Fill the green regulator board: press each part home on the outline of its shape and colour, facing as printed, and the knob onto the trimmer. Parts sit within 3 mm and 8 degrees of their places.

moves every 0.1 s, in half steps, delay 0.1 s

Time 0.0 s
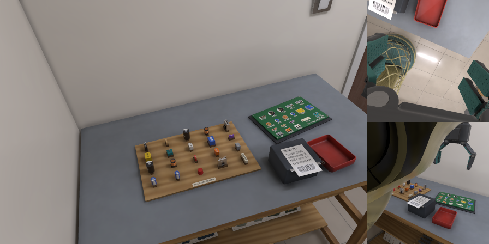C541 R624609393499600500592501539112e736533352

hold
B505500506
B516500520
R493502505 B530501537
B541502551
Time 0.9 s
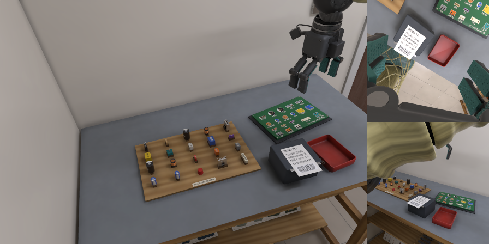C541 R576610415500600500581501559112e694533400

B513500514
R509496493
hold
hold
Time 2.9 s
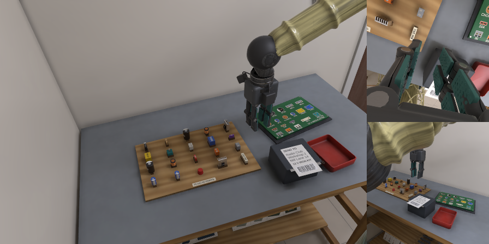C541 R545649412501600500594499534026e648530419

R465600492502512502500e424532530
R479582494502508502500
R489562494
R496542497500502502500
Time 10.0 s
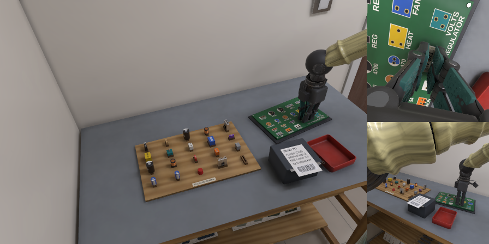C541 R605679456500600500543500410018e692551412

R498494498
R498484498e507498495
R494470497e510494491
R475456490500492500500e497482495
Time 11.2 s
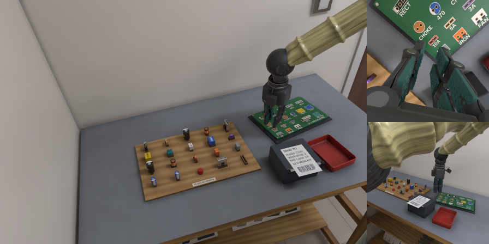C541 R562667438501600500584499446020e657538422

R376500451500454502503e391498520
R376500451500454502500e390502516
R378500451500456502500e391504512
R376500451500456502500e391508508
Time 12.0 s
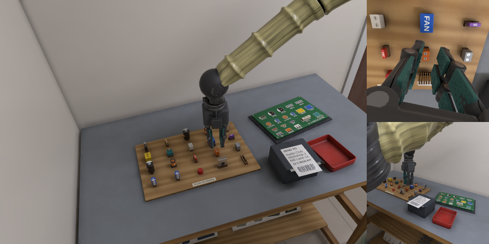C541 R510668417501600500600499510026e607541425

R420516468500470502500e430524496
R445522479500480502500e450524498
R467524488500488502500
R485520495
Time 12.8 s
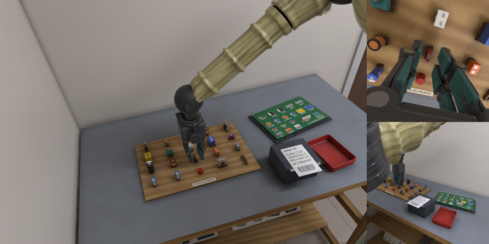C541 R497674411500600500596500526026e594548424

hold
hold
hold
R502500502
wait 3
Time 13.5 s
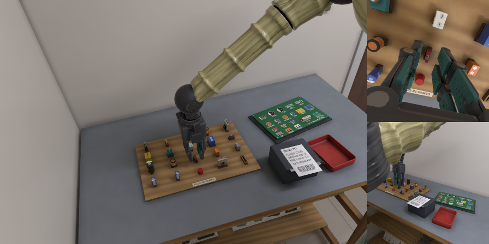C541 R497674412500600500596500526026e594548424

R500508498500498500500
R500518498500496500500
R500520500
R500514500
hold
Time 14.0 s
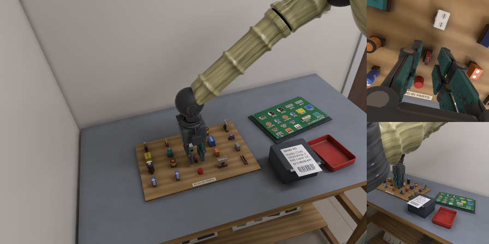C541 R497678412500600500596500528026e593549425

hold
R498498500500500500474
hold
hold
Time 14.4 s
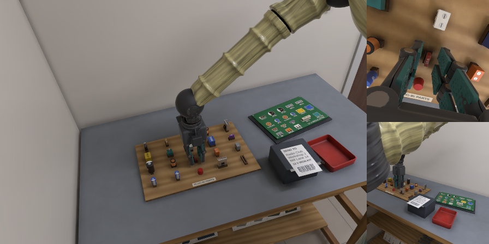C541 R497678412500600500596500528010e592549425

hold
hold
hold
R500486498e508496501
R504470501500502500500e516488501
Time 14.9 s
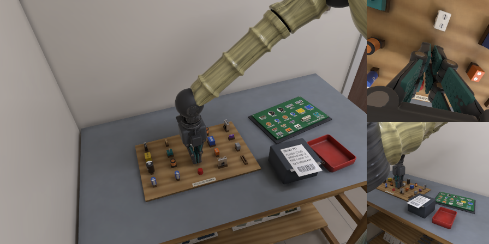C541 R497677411500600500596500528005e593549425

R519450507500510500500e535470498
R542442517500522500500e555460497
R574452531500538500500e581458499
R602470543500554500500e599464500
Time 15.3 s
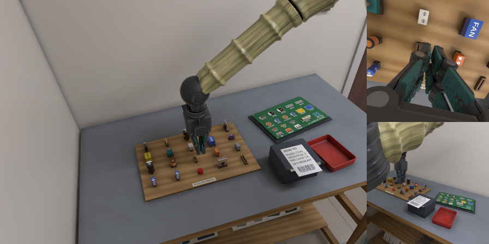C541 R506666415500600500599500512005e605541424

R616486548500560500500e606472499
R617494550498562498500e602478497
R615498550498562498500e600482494
R617500550500564498500e601486492
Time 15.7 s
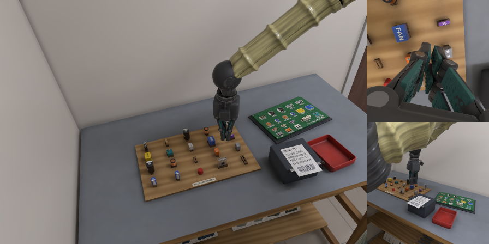C541 R531664427499600500594500466005e628536424

R620500548500564498500e601490488
R618502548500562498500e598492484
R613508549500560498500e592496481
R610514547500558498500e586502482
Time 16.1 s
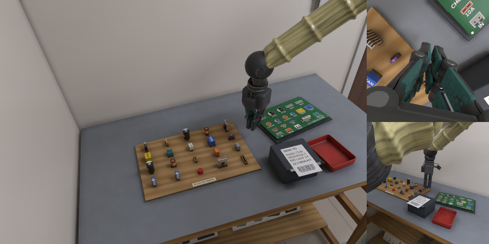C541 R556665438499600500568500427005e651535421

R591524537500548498500e565508488
R568532528500536498500e539512496
R542534517501522496500e514512502
R519532507502512498500e499512506
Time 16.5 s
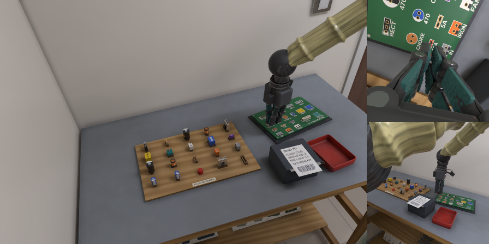C541 R572671444500600499545499411005e661538420

R508524503
R502516500
hold
hold
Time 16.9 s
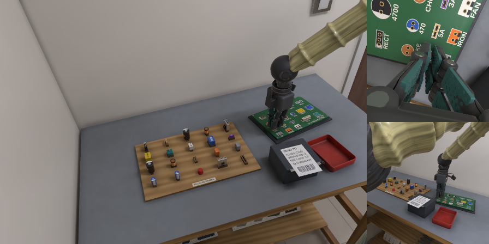C541 R573675445500600500543500410005e660539421

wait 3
R498500500
hold
hold
R498498498
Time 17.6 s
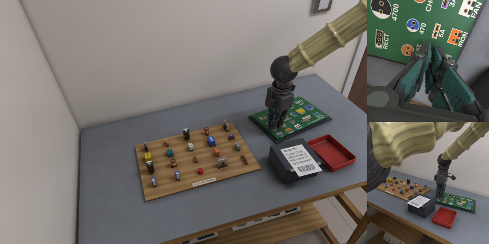C541 R573675445500600500543500410005e660539421

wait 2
R498504498
R498508498
R498512498
R500514498
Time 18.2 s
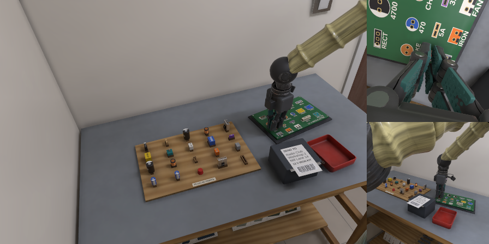C541 R572677444500600500543500410005e659539421

R500516498
R500522498
R500522498
hold
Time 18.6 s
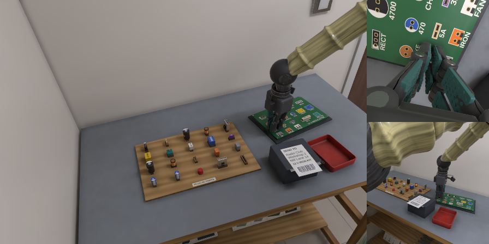C541 R572678444500600501543501410005e658539422

hold
R500506498e502508502
R500500498498500500510e506506501
R500498498498500500507e502502500
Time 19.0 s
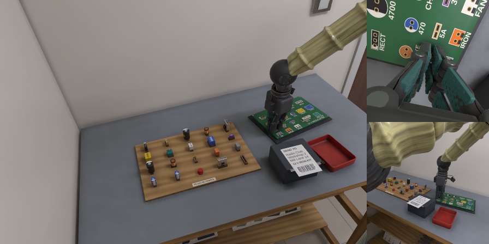C541 R573678444500600500543500410007e659540422

hold
hold
R498496500
R498486500
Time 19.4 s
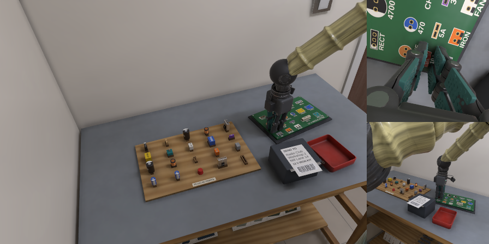C541 R572678444500600500543500410013e659540422

R496470499e510490491
R474456498500490500500e497486493
R444452493500478500503e472484499
R406464490500466498500e433488511
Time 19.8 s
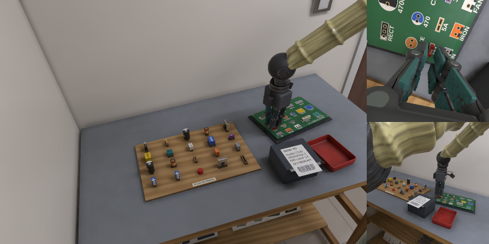C541 R567670444499600500550500414015e657537420

R380480488500456498500e405500521
R370492487500450500500e393508523
R368498488500448502503e391516520
R370500487500448502500e394522517
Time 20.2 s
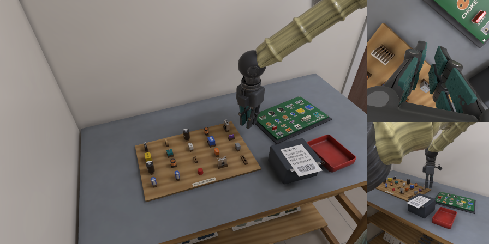C541 R540667441501600500578499437019e635538425

R368500486500450500500e394526513
R368500488500450502503e395530509
R368500488500448502505e398532505
R370500487500448502500e398536501
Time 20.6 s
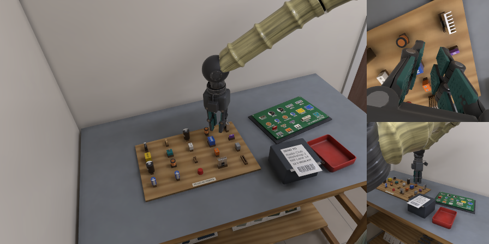C541 R511667438501600499596499471024e611544427

R370500487502450502500e397538497
R370502489502450502500e400542493
R374502489502452502500e402546490
R392510490500458502500
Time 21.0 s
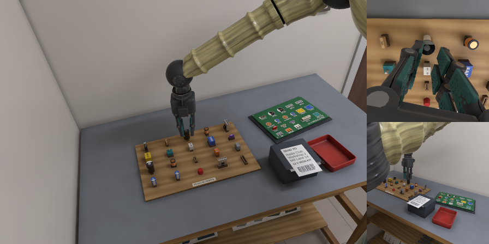C541 R483667435501600500600499508024e589553425

R416516492500466502503
R446522497502478502500
R470526499502488502500
R488522500
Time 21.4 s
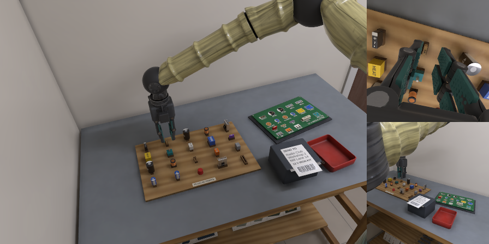C541 R470672433500600499596500527027e577561423

R496516501502498500500
R500508502
hold
hold
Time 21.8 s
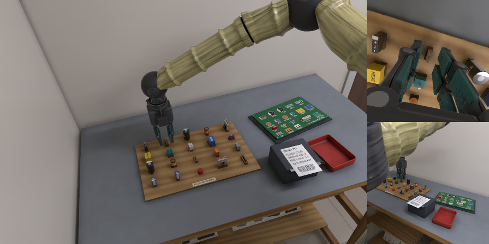C541 R469674433500600500596500528027e575562422

hold
hold
hold
R502500500e505508505
Re507508505
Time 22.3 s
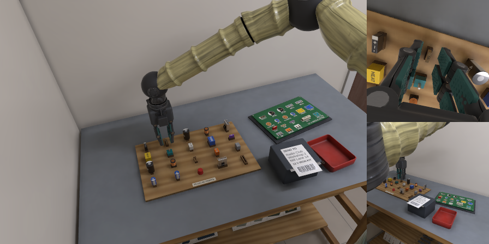C541 R470674433500600500596500527027e576562423

hold
hold
hold
R498508498
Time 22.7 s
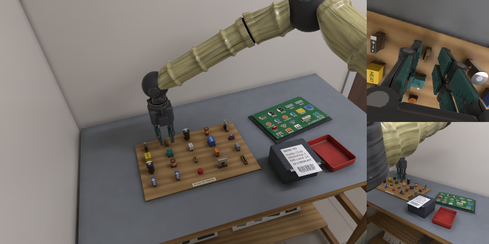C541 R470674433500600500596500527027e576563423

R498518498
R498520498
R500514500
hold
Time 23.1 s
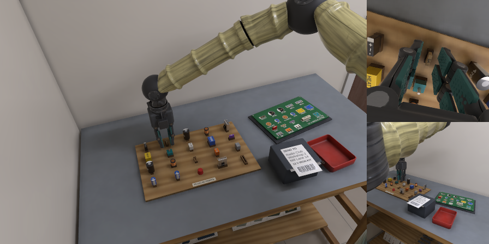C541 R469678433500600500596500527027e575564423

hold
R500500500500500500473
hold
R500500498
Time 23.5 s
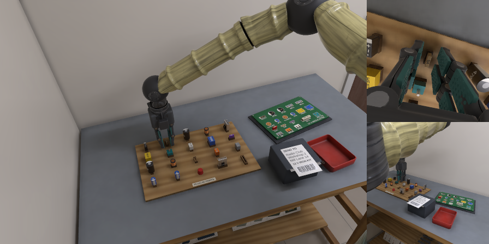C541 R469678433500600500596500527006e575564423

hold
hold
hold
R500486500
R502468500500498500500
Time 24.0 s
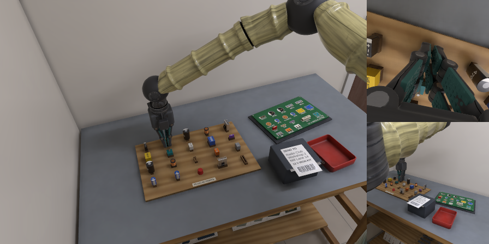C541 R470677433500600500596500527005e575564423

R518446501500492500500
R540436505500482500500e555462511
R577450511498466500500e587470523
R611476514498452500500e611480529
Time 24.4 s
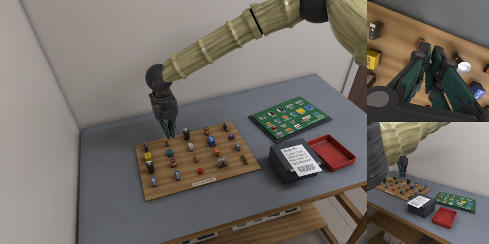C541 R479666435500600500591500541005e587556425

R629492517498444500500e627488529
R631496518498442498500e628494525
R629498515498442498500e627500519
R629500515500442498500e630506513
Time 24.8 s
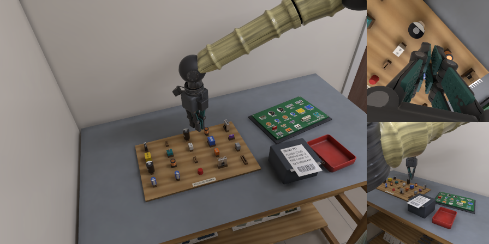C541 R506664439499600500566500575005e614554431

R633502516500442498500e631506506
R631500518498442498500e630510499
R631498518498442498500e633516494
R631500516498442498500e634520486
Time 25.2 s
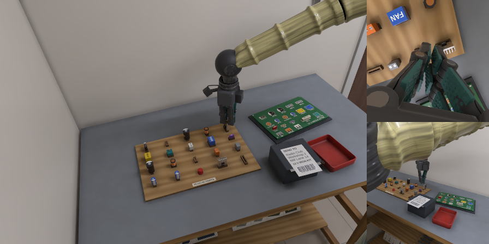C541 R535664443499600500528500596005e644557431

R631500516498442498500e629522479
R629502515500444498500e626526472
R629506517500444498500e625532466
R625512515500444498500e622540462
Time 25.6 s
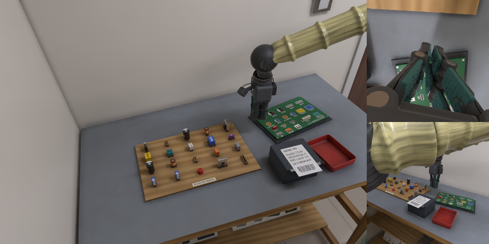C541 R563665446499600500485500599005e673563425

R605522513500452498500e597540465
R580534509498464498500
R549536508498478498500
R524532504500488498500
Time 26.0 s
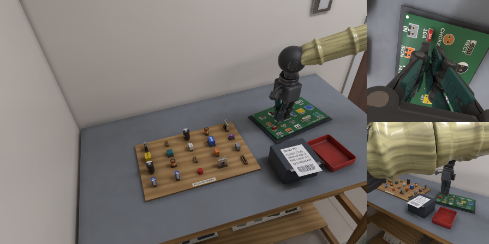C541 R581671449499600499459500591005e689570420

R508524499
R502518498
hold
R500502500
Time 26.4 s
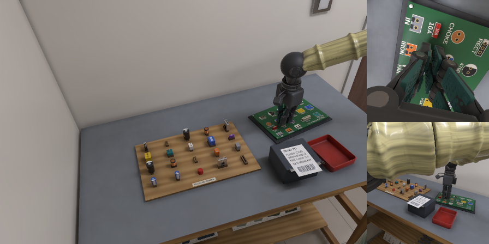C541 R582675449500600500457500590005e689571420

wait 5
R498500498
hold
hold
R498498500
hold
hold
R500502500
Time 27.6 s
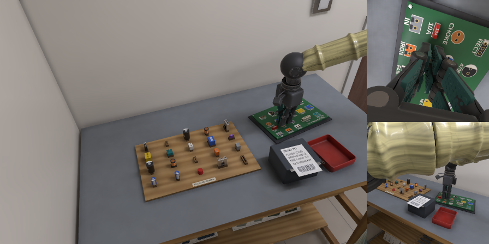C541 R582676449500600500457500590005e689571420

R500506500
R498512498
R498516498
R500520500
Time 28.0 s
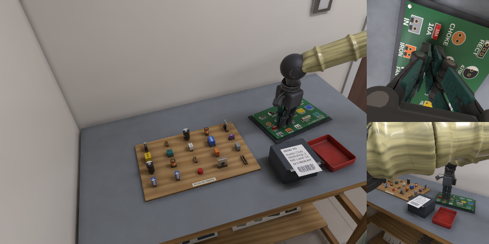C541 R582677449500600500457500590005e688571420

R500520500
R500518500500500500500
hold
hold
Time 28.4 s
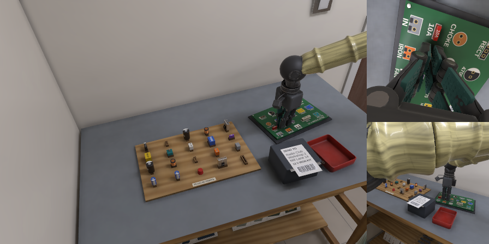C541 R582678449500600500457500590005e688571421

R500504500
R500500500500500500510
R500498500500500500507e504504499
Re502508500
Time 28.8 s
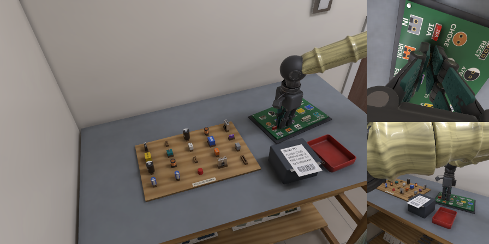C541 R582678449500600500457500590013e688572420

hold
R498496498
R500488498
R496474497
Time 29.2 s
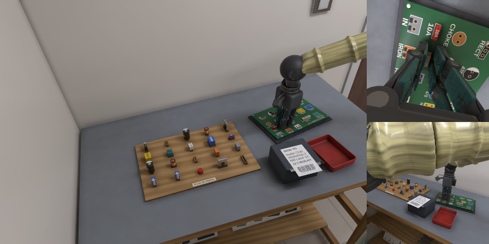C541 R582677449500600500457500590013e689572420

R481460495500502500500
R457452491500504500504
R424462481500508500500
R397474475500510500505e407466535
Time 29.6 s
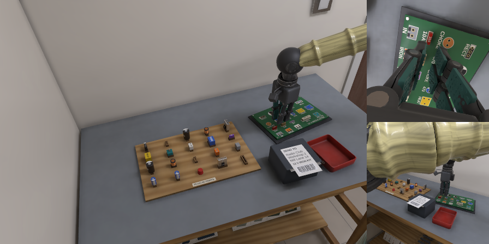C541 R573669447500600500460500591017e682566422

R383488472500510500500e388470538
R381498470500512500505e383474535
R386502469500512500500e384480529
R391506472500510500500e391488524
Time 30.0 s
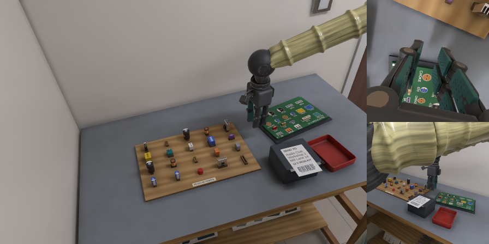C541 R548667441501600500468500595026e657560430

R409514477500508502500e408496517
R430518482502506502500e431498511
R457522489502504502500e452508508
R475520494500504502500
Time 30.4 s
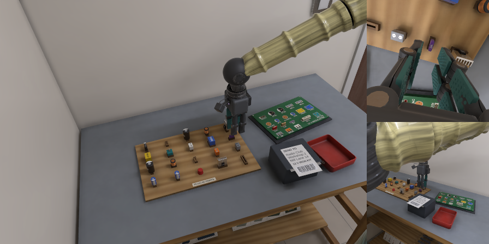C541 R533671437501600500472500596026e640560432

R488518496
R496514499
R500508500
hold
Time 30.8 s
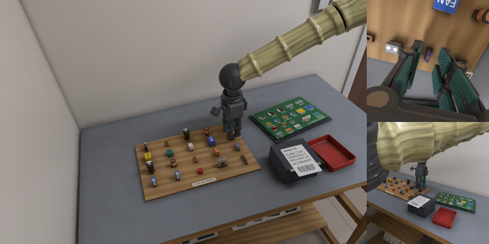C541 R531674436500600500473500596026e638561433

hold
hold
R500508500500498500500
R500518502
R500520500500498500500
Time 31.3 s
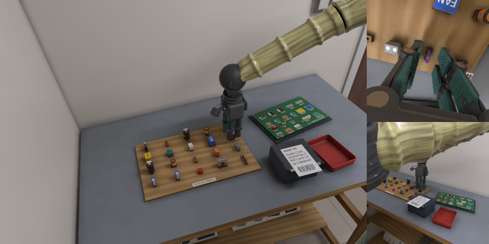C541 R531675436500600500472500596026e637562433

R500514500
hold
hold
R500500498500500500474
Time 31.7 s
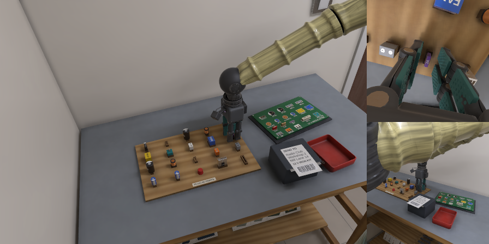C541 R531678437500600500472500596026e637563434

hold
hold
hold
hold
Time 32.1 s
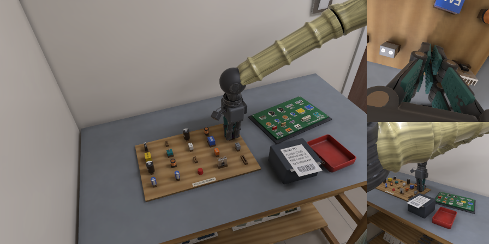C541 R531678436500600500472500596005e637563434

hold
R498486500
R500470500500502500500e511490496
R512456502500518500500e528482492
R525450506500536500500e536478490
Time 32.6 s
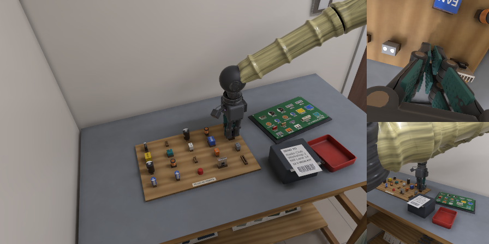C541 R532674436500600500474500597005e640561433

R539456511500554500500e542480489
R547472512500566498500e549482488
R550484514500574498500e549488488
R552488515500576500500e547492487
